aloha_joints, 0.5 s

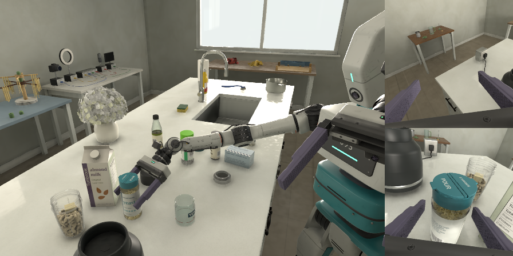R joints 69 24 -46 37 -88 39 -47, 826 -224 88, 77 47 -42, 52 -85 0, 103. L joints 112 50 -62 103 -127 104 54, 564 342 450, 84 31 -45, 35 -94 0, 128. Torso joints 372. Base. Camera 818 550 686, -26 -87 -41, -96 30 -1
[1.963, 0.873, -1.083, 1.798, -2.219, 1.822, 0.947, 1.00, 1.206, 0.413, -0.808, 0.641, -1.535, 0.679, -0.816, 0.80, 0.372, 0.000, 0.000, 0.000]

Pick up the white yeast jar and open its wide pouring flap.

[1.952, 0.883, -1.070, 1.819, -2.196, 1.802, 0.929, 0.98, 1.207, 0.412, -0.808, 0.636, -1.535, 0.678, -0.819, 0.49, 0.372, 0.000, 0.000, 0.000]
